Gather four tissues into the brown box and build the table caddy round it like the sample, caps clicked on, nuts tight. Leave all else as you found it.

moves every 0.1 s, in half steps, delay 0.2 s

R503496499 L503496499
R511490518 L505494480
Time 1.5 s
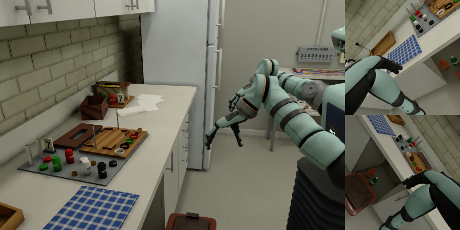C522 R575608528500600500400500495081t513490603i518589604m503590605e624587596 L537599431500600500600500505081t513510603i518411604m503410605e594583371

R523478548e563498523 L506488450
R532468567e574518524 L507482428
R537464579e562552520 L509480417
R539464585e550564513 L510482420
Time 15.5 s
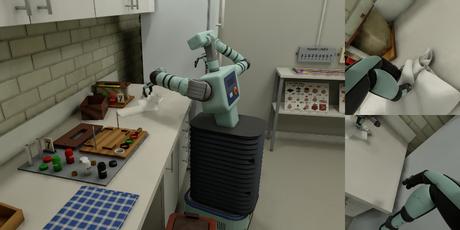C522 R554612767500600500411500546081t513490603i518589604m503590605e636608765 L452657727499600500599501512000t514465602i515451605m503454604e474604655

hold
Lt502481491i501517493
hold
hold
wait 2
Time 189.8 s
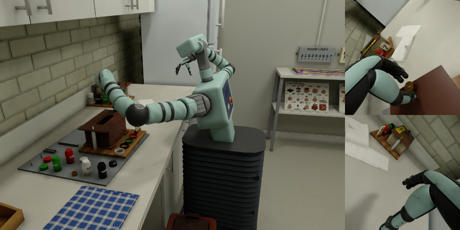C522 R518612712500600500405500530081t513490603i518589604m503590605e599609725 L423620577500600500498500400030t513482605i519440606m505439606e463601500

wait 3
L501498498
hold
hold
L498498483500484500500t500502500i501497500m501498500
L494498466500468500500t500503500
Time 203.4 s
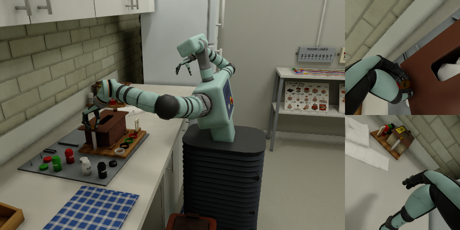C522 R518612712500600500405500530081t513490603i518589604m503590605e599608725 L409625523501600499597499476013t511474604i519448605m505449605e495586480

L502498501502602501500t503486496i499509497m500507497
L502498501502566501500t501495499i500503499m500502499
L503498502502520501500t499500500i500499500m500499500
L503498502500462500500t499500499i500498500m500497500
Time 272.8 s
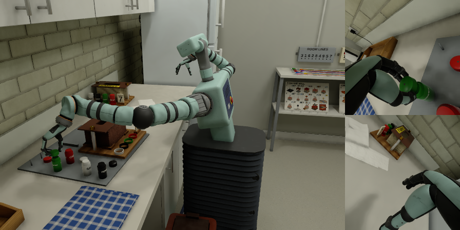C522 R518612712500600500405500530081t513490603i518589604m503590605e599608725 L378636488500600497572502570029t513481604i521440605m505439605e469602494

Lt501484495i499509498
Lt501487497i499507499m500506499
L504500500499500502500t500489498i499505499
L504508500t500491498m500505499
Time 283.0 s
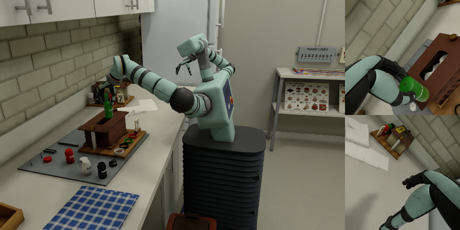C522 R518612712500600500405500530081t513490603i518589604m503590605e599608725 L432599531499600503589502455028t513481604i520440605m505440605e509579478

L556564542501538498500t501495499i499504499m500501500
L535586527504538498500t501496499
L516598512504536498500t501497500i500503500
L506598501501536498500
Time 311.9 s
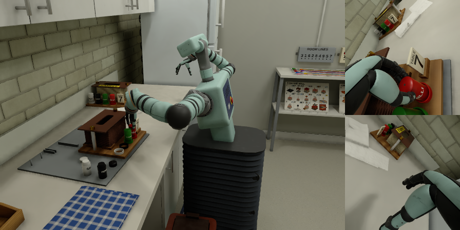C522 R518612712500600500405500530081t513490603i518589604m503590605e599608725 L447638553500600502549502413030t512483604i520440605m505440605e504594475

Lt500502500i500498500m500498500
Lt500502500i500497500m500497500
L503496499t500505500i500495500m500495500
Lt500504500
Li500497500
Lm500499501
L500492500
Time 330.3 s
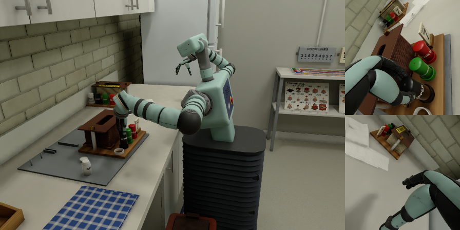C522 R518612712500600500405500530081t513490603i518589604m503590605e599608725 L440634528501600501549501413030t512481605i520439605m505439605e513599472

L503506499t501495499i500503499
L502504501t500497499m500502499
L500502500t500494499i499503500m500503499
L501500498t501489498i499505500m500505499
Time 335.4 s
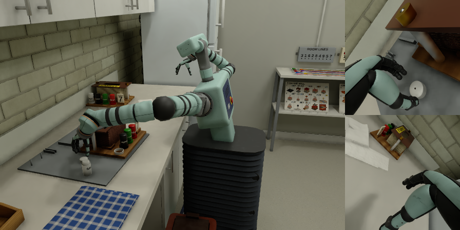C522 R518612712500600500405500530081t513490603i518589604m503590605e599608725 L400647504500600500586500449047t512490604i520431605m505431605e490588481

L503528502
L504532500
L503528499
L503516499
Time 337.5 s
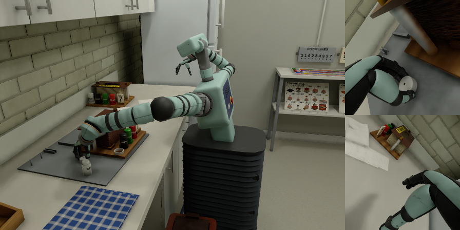C522 R518612712500600500405500530081t513490603i518589604m503590605e599608725 L400654504500600500586500449026t513479604i521440605m505440605e489589482

L504450498500498500500t500496499i499503499m500503499
L510436483500486500500t500497500i499502500m500502500
L517428466500472500500
L524428451500466500500t500495499
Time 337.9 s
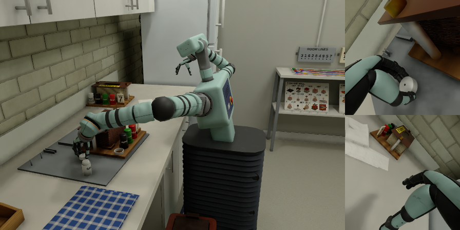C522 R518612712500600500405500530081t513490603i518589604m503590605e599608725 L401647504500600500587500451029t512481604i520440605m505440605e492589480

L530438441500466500500e542512480
L534464430500466500500t500496499e543518481
L534492425500466500500t500497499i500501499m500502499e542518483
L529512438498466499500i500502499
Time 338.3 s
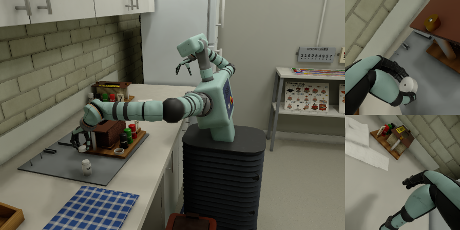C522 R518612712500600500405500530081t513490603i518589604m503590605e599609725 L406634492500600500597500474029t512482604i520440606m505440605e502591476

L522522458498470499500t501494499i500503499m500503499
L512516479500482500500t501490498i499505499m500505498
L505504496t502483496i499508498m500508497
Lt502479494i499510498m500510497
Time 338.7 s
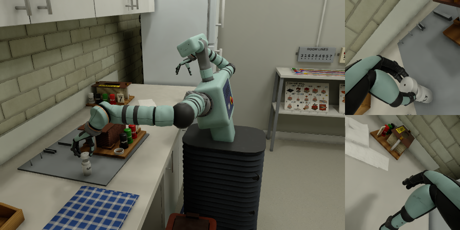C522 R518612712500600500405500530081t513490603i518589604m503590605e599608725 L412637480500600500600500498029t512482604i520440605m505440605e508593474

Lt502480495
Lt501483496i499509499m500509498
L502498501497500501500t501485497i498507499m500507498
L499502502496500502500t501489498i499505499m500505499
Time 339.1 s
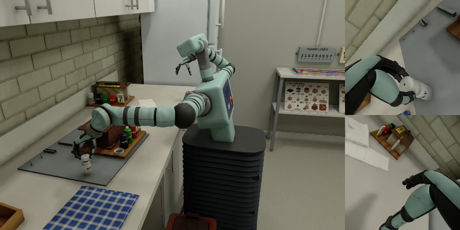C522 R518612712500600500405500530081t513490603i518589604m503590605e599608725 L412637480500600500600500499027t513480604i521441605m505441605e508593474

L501504503t500492499i499504499m500504499
L502504501t500495499i499502499m500503499
L503506499t500496499m500502499
L503508499t500497499i499501499
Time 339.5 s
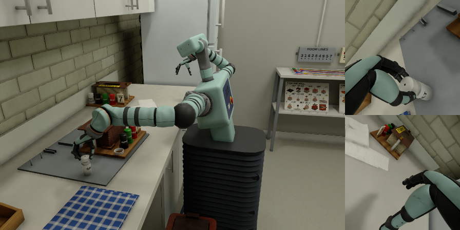C522 R518612712500600500405500530081t513490603i518589604m503590605e599608725 L411639480499600498600501499028t512481605i521441605m505441605e508593474

L502504501t500497500i500501500m500501500
Lt501494499i500502500m500503499
Lt501490498i500505500m500505499
Lt501487497i499506499m500506498
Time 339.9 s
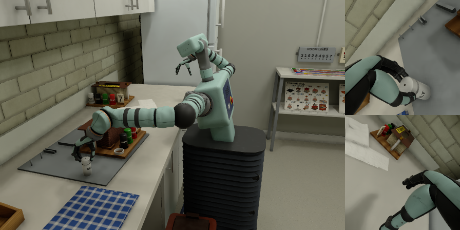C522 R518612712500600500405500530081t513490603i518589604m503590605e599608725 L411640480499600498600501498030t512482605i520440605m505440605e508593474

L503498499t501491498i499505499m500505498
L503500499t500494499i499503499m500504499
L501502498t500496499i500502499m500502499
Lt500498500i500501500m500501500
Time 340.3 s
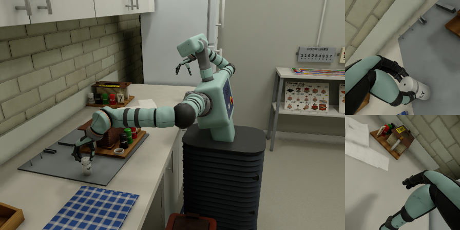C522 R518612712500600500405500530081t513490603i518589604m503590605e599608725 L411641480499600498600501498028t513481604i520441605m505441605e508593474

Lt500499500i500499500m500499500
L502498501t500501500i500499500m500499500
Lt500501500i500498500m500498500
Lt500502500i500497500m500498500
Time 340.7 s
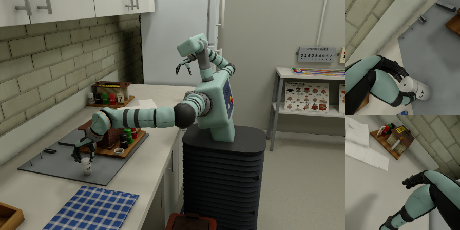C522 R518612712500600500405500530081t513490603i518589604m503590605e599608725 L411641480499600498600501499030t512482604i521439605m505439605e508593474

Lt500504500i500495500m500496500
hold
hold
Li499500500
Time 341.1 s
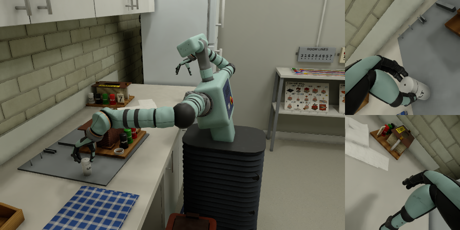C522 R518612712500600500405500530081t513490603i518589604m503590605e599608725 L411641480499600498600501499037t512485604i521435605m505436605e508593474

L503494499
L503482499503498499500
L502470501
L502478501
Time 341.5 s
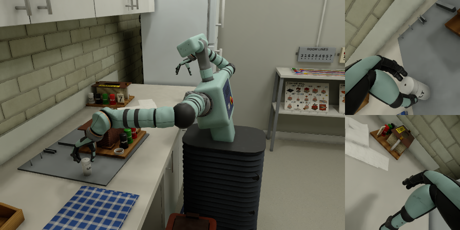C522 R518612712500600500405500530081t513490603i518589604m503590605e599608725 L411640480500600499600500499039t512487604i520435605m505435605e508593474

hold
L503496499
Lt501494500i500505500m500505500
Lt501489500i500511500m500511500
L502496501t500488500i500512500m500512500
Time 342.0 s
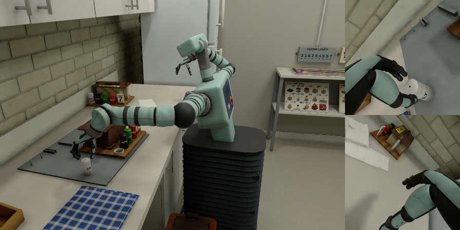C522 R518612712500600500405500530081t513490603i518589604m503590605e599608725 L411638480500600499600500499037t512486604i520436605m505436605e508593474

Lt500489500i500511500m500511500
Lt501490497i500505498m500505498
Lt500501500i500502500m500501500
Lt500499500m501500500
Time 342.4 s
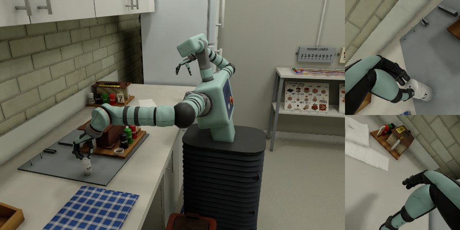C522 R518612712500600500405500530081t513490603i518589604m503590605e599608725 L411637480500600499600500499010t513472604i520449605m505449605e508592474

Lt501486495i499508498m500508497
Lt500501500i500501500m500501500
Lt500496499i500503499m499502499
Lt502486494i499508497m499507497
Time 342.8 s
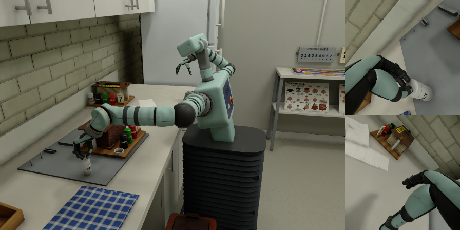C522 R518612712500600500405500530081t513490603i518589604m503590605e599608725 L411637480500600499600500499000t514465602i519453604m505453603e508592474

Lt500502501i500499501m500499501
L503500499t501492497i499504499m500504499
L503506499t499509504i500496502m501495503
L503510499t499508503
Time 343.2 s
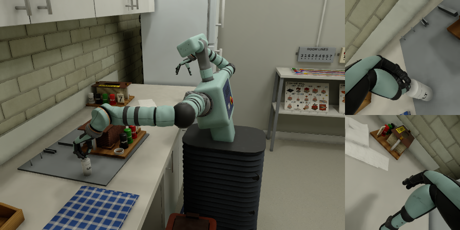C522 R518612712500600500405500530081t513490603i518589604m503590605e599608725 L411638480500600499600500499000t514463602i519454604m505454603e508592474

L502510501i501496501
L501518498i501495501
L499526497t500506501
L499528497t500507502i501494502m500497502
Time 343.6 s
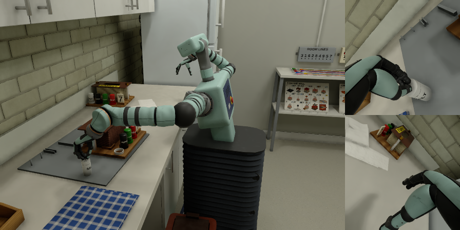C522 R518612712500600500405500530081t513490603i518589604m503590605e599608725 L411639480499600499600501499001t513467603i519454604m505452604e508592474

Li502494502
L500520496t500509502i502493502m500496502
L500510496t501510503
L500502496i502493502
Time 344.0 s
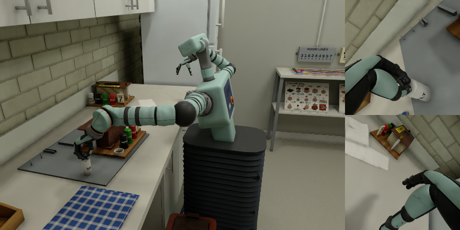C522 R518612712500600500405500530081t513490603i518589604m503590605e599608725 L412639481499600499600501499002t512467603i520453604m505452604e508592474

L500492496501500498500t501510503i501493502m500496502
L502490497t500509500i501488501m500490501
L503490499t500508499i500484500m500485500
Lt500511499i499487499m500485499
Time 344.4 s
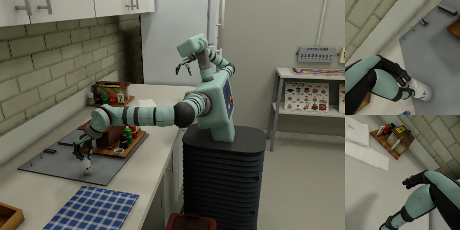C522 R517612712500600500405500530081t513490603i518589604m503590605e599608725 L411638480500600500600500499019t513477606i521445606m505447606e508592474

Lt500509499i499493499m500491499
hold
hold
hold
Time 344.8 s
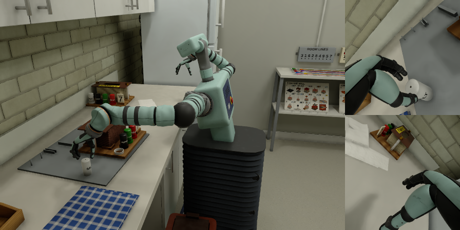C522 R518612712500600500405500530081t513490603i518589604m503590605e599608725 L411637480500600500600500499042t513488605i520433605m505433605e508592474

hold
L503502499
L503512499
L502516501
L502514501
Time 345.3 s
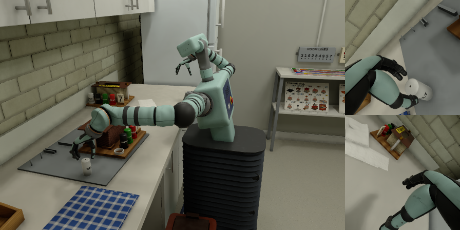C522 R518612712500600500405500530081t513490603i518589604m503590605e599608725 L411639480500600500600500499043t513488604i520433605m505433605e508592474

L502510501
hold
hold
Lt500496500i500503500m500503500
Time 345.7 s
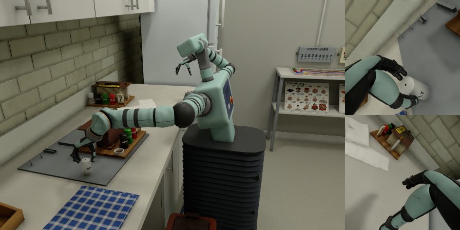C522 R518612712500600500405500530081t513490603i518589604m503590605e599608725 L411642480500600500600500499043t513488604i520433605m505432605e508592474

Lt500494500i500505500m500505500
Lm500505500
Lt500496500i500505500m500505500
Lt500496500i500502500m500502500
Lt501481495i499509498m500508497
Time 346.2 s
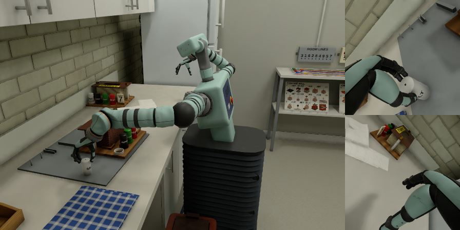C522 R518612712500600500405500530081t513490603i518589604m503590605e599608725 L411642480500600500600500499033t513483604i520438605m505438605e508592474

Lt503467487i498516495m499515494
Lt504464484i498519494m499518493
Lt503471488i498517495m500515494
L503490499t503474490i498516496m500514495
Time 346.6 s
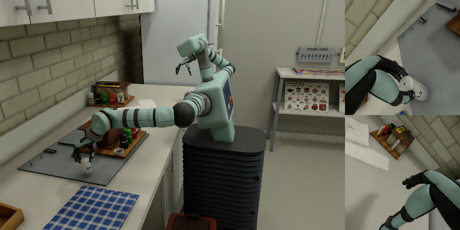C522 R518612712500600500405500530081t513490603i518589604m503590605e599608725 L411642480500600500600500499026t513478604i520440605m504440604e508592474

L503480499t502480494i498512498m500511497
L502472501t501486496i498508498m500508498e498506499
L502468501t501491498i499506499m501505499
L503476499t500494499i499505499m501504499
